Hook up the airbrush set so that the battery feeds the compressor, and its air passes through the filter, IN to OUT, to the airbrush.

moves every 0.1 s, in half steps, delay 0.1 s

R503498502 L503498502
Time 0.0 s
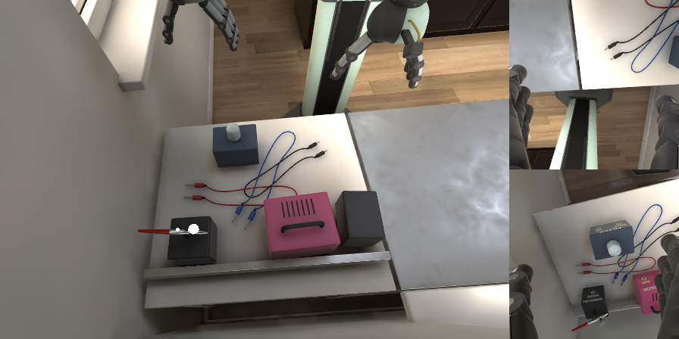C562 R465589380499600500600501492126t500425645i523574647m500574647r477574647e447501451 L556597356500600500400500508126t500576645i523426647m500426647r477426647e624505380

B500496498
B499485494
B499471490
R489502505 B498460486
B498455483
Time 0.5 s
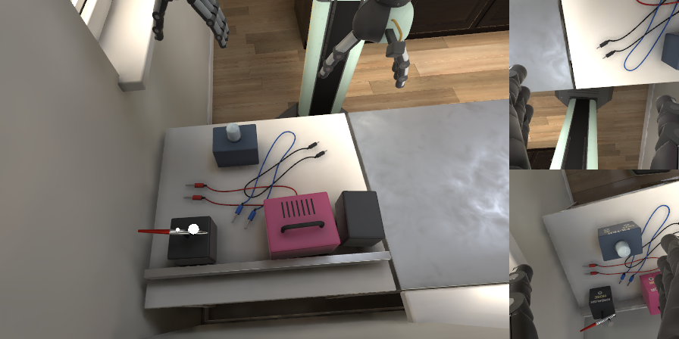C562 R457588383499600500599501490126t500425645i523574647m500574647r477574647e441501454 L546597357499600500400499510126t500576645i523426647m500426647r477426647e617505380

B498457484
B498465487
B498477492
hold
L514498500
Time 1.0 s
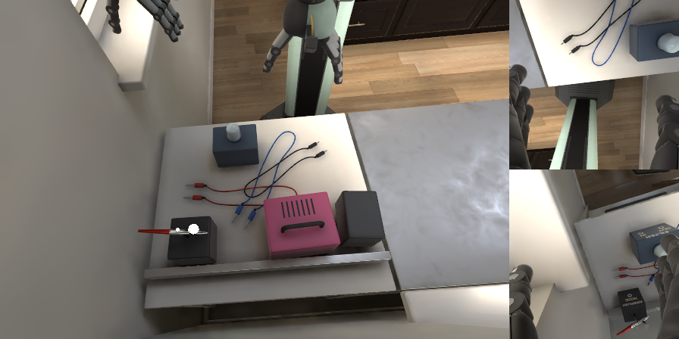C562 R431589392500600500599500485126t500425645i523574647m500574647r477574647e420500464 L520597362501600500401501514126t500576645i523426647m500426647r477426647e592504381

hold
hold
hold
hold
hold
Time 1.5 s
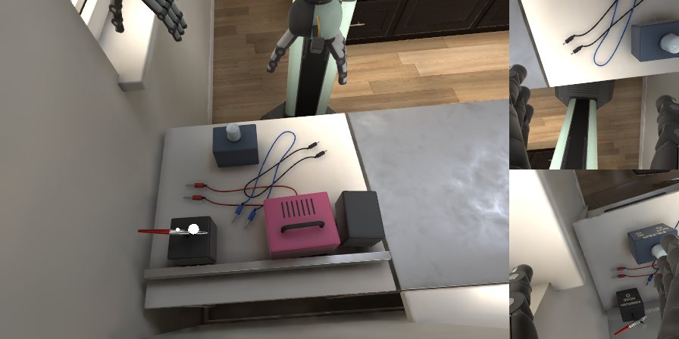C562 R433589391500600500599500485126t500425645i523574647m500574647r477574647e420501464 L521597361500600500401500514126t500576645i523426647m500426647r477426647e592505381

hold
hold
hold
Ri500501500r500501500
Ri500507497r500507497
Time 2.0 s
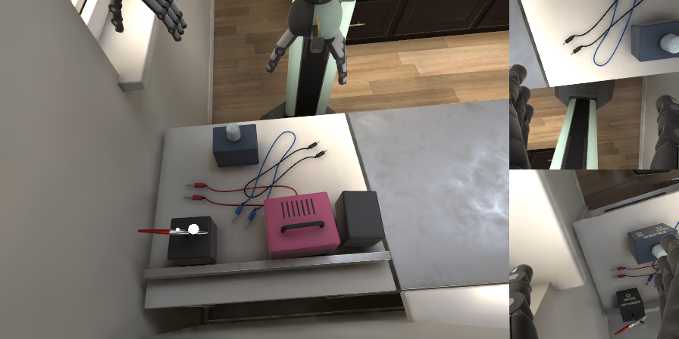C562 R433589391499600500599501485126t500425645i523574647m500574647r477574647e420501464 L522597361500600500401500514126t500576645i523426647m500426647r477426647e592505381

Ri500516492r500516492
Ri500518490r500518490
Ri500519487r500519487
Ri500514490r500514490
Ri500510493r500510493
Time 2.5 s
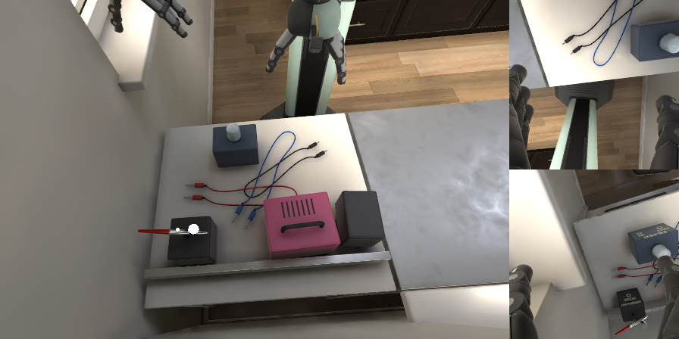C562 R433589391499600500599501485126t500424645i523595635m500574647r477595635e420501464 L522597361500600500401500514126t500576645i523426647m500426647r477426647e592505381

Ri500505496r500505496
hold
R505498503t500503500m500498500 L503498502500498500500t500497500i500503500m500503500r500503500
R512496503500504500500t500506500m500494500e505492496 L508498503502488501500t500494500i500506500m500506500r500506500
R519496503500506500500t500509500m500491500e511486495 L513496499502478504500t500491500i500509500m500509500r500509500
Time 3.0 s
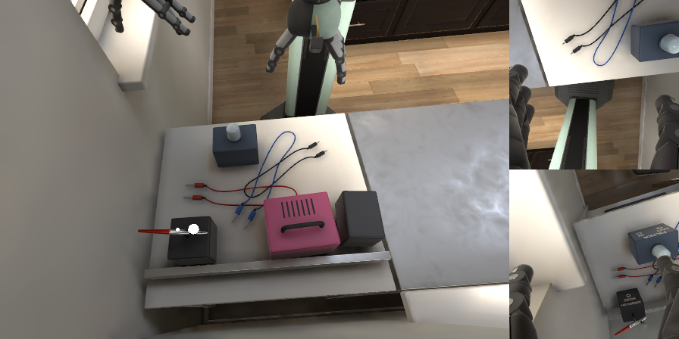C562 R433589391500600500599500485126t500426645i523600631m500572647r477600631e420501464 L522597361500600500401500513126t500574645i523428647m500428647r477428647e592505381

R526496505500506500500t500510500m500490500e513484494 L521494497504464505500t500490500i500510500m500510500r500510500
R531496504500506500500t500510500m500490500e513484494 L527494496506454506500t500490500i500510500m500510500r500510500e532502495
R540496505500508500500t500508500m500490500 L532494495508442506500t500492500i500510500m500510500r500510500e539498495
R547494505500512500500t500506499m500490499 L536494493508436506500t500494500i500510500m500510500r500510500
R550494505500514500500t500506499m500489499 L536494493511434505500t500494500i500511500m500511500r500511500
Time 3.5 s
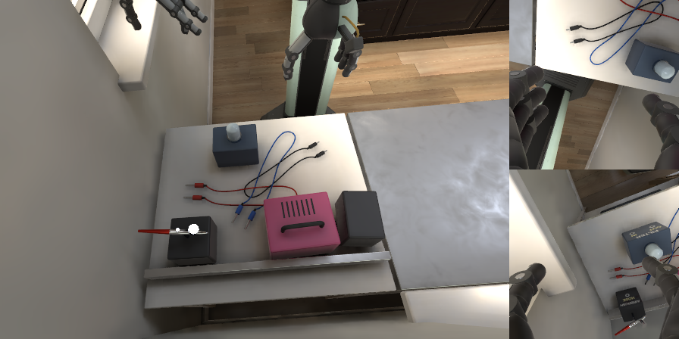C562 R442589392500600500597500478099t500440646i523600632m500556647r477600632e423497464 L528595360494600504405496470099t500560646i523444647m500444647r477444647e601505379

R553494504500512500500t500506500m500489500 L537494491513434506500t500493500i500511500m500511500r500511500
R557494505500514500500t500508500m500495500 L537494491514430504500t500492500i500511500m500511500r500511500
R560494507500514500500t500508500m500496500 L537494491515432503500t500492499i500510500m500510500r500510500e546508500
R558494507500514500500t500509500e504500479 L536492493516432501500t500491499i500505500m500505500r500505500e544500506
R553494507498514499500t500502500i500502498m500490500r500502498 L535490495518434502500t500491500i500504500m500504500r500504500e546512500
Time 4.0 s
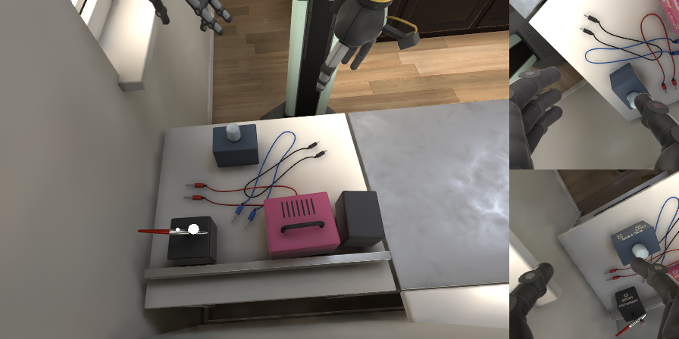C562 R457588393499600501594501465079t500449645i523600632m500545646r477600632e426494460 L537594357485598510442500418074t500551645i523459647m500459647r477459647e616510376

R552496506498512499500t500497499m500499500 L536494493519434501500t500490500e548524496
R548496503500512500500t500499499i500503497r500503497 L536496493519436501500t500497500i500504500m500504500r500504500e543526497
R542496502500510500500t500504500i500503497r500503497 L533494493517442499500t500501500i500501500m500501500r500501500
R534494503500508500500t500511500i500502498m500487499r500502498 L528494494516452498500t500499500
R528496504500506500500t500501500m500501500 L519496496513466499500i500500499m500500499r500500499e519502503
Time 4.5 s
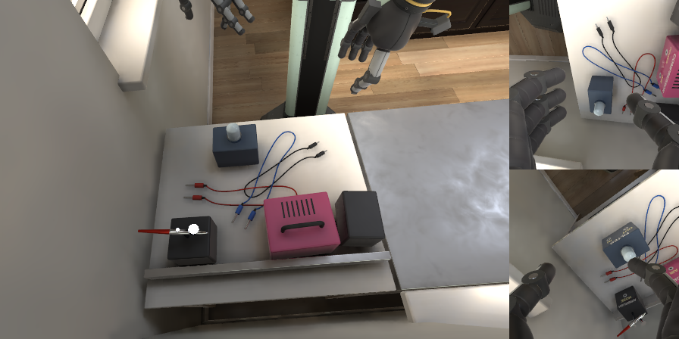C562 R469587394499600500589501455074t500451645i523599632m500543646r477599632e429492456 L546593355477596516498516401063t500544645i523463647m500463647r477463647e629515376

R521498504500504500500t500501500i500504496m500504500r500504496 L513496499509476501500t500488499i500505499m500505499r500505499e514492507
R509498504i500504496m500507500r500504496 L506496502504488501500t500499500i500499500m500499500r500499500e506492506
R505498503m500503500 Lt500499499
R502498501 L501498503t500502500
hold
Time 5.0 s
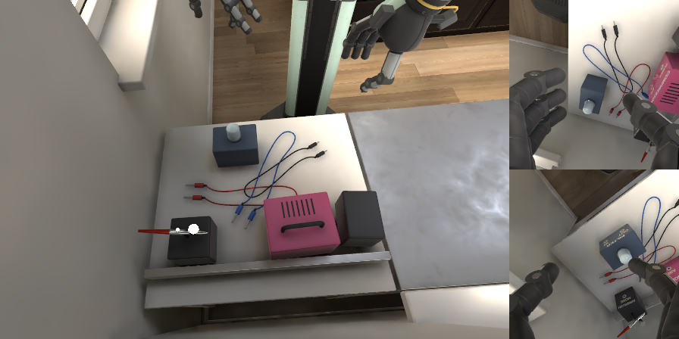C562 R473587394499600500588501453072t500454645i523598633m500543646r477598633e430490454 L548592354475595518513522403059t500540645i523463647m500463647r477463647e632515378

hold
Ri500504496r500504496
R502496504 L502498504
hold
hold
Ri500504496r500504496
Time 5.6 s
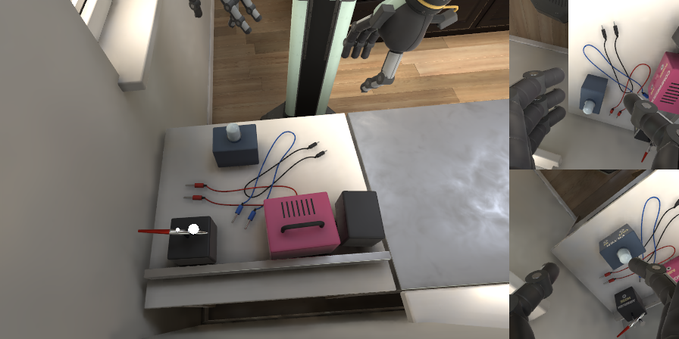C562 R473586394499600500588501453072t500454645i523598633m500544646r477598633e430490454 L548592355475595518512521403060t500540645i523462647m500462647r477462647e633515378

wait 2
R502504504r500507494 L502502504
R502514504i500504496e498518496 L502514504e498516499
R502528501r500504496e499534497 L502528501e498532499
R502540501r500501499e499542497 L502540501e497544498
R502548501e499544494 L502550501e498548496
R501552503i500504496r500503497e499546494 L501554503e498550496
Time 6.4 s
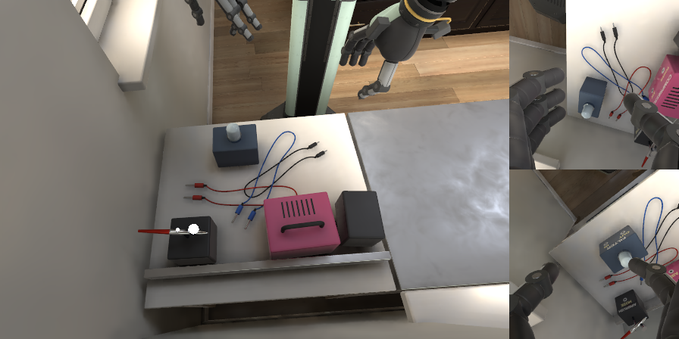C562 R473593394499600500588501453072t500454645i523597634m500544646r477601631e430497454 L548598355475595518512521403060t500540645i523462647m500462647r477462647e633521378

R501548503r500503498e501544496 L501548503e498546499
R503542502e499544497 L502540504e498544499
R503540502r500501499e499544497 L503540502e498544499
R501540503i500504497e501542498 L502542501e498544499
R501542503e501542498 L502542501e497544498
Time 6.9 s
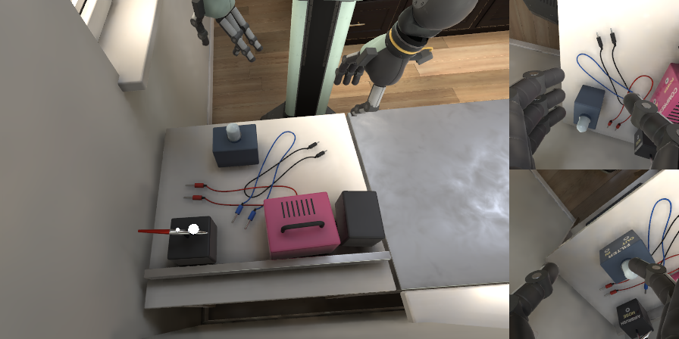C562 R473606394499600500588501453072t500454645i523597634m500544646r477603629e430509453 L548612355475595518512521403060t500540645i523462647m500462647r477462647e633533377

R502542501e501544496 L501542503e497546498
R502540501i500504496e501544498 L501540503e498544499
R502530501e503540502 L502532501e497538501
R502518504i500504497e503528502 L502520501e497526501
Ri500502498e503510499 L501504503
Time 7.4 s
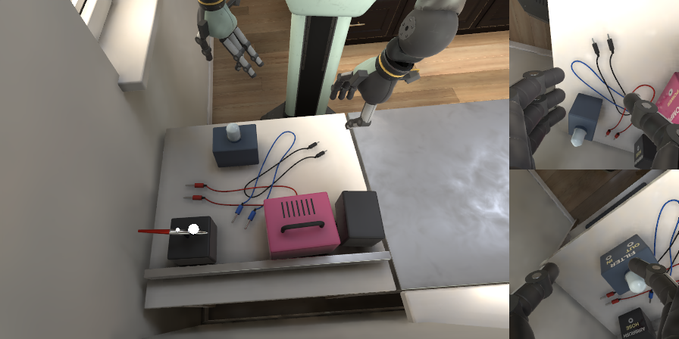C562 R473617394499600500588501453072t500454645i523599632m500544646r477603629e430521454 L548623355475595518512522403060t500540645i523462647m500462647r477462647e633545378

R502500501i500503497
hold
hold
hold
hold
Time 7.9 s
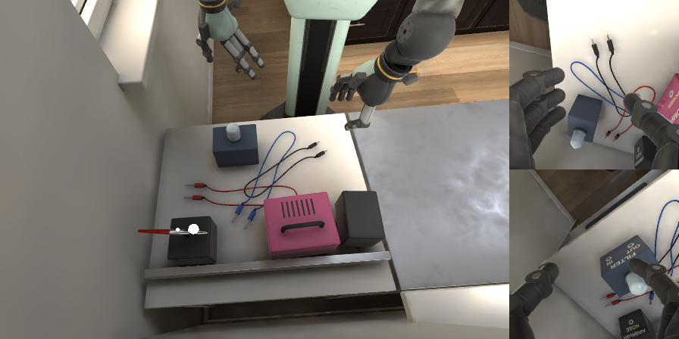C562 R473618394499600500588501453072t500454645i523602629m500544646r477603629e430522454 L548624355475595518512522403060t500540645i523462647m500462647r477462647e632546378

R499498502498502499500
R496496502498504499500
R492496502498504499500
R487494501497506498500e495500511
R484492499495508497500e492502519
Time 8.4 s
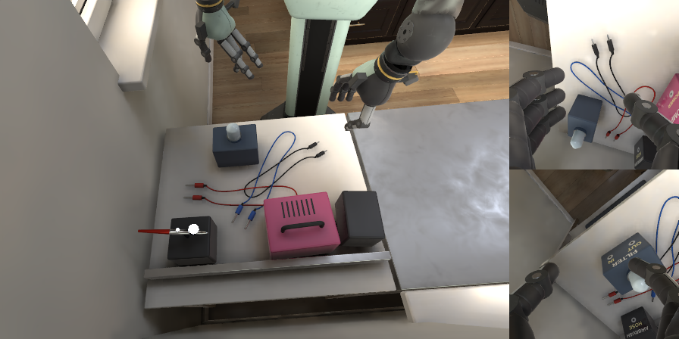C562 R471618394500600499587500450072t500454645i523603629m500544646r477603629e429523455 L548624355475595518512522403060t500540645i523462647m500462647r477462647e632546378

R481490499496510495500e490506522
R476490501496512495500e488510525
R473488501493514496500e486512529
R470488502493516493500e483516532
R470490502494516491500e482518534
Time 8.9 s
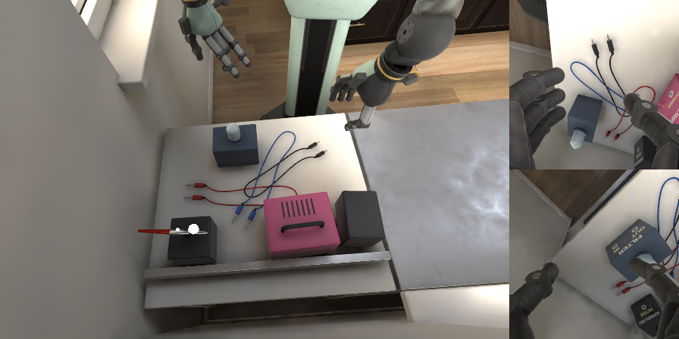C562 R464615393505600494580493441072t500454645i523603629m500544646r477603629e426525463 L548624355475595518512522403060t500540645i523462647m500462647r477462647e632546378

R469490503494518491500e481522535
R469492503492518490500e480528537
R469494503493518488500e477532538
R469496503492518487500e478536536
R471500504493518486500e478540536
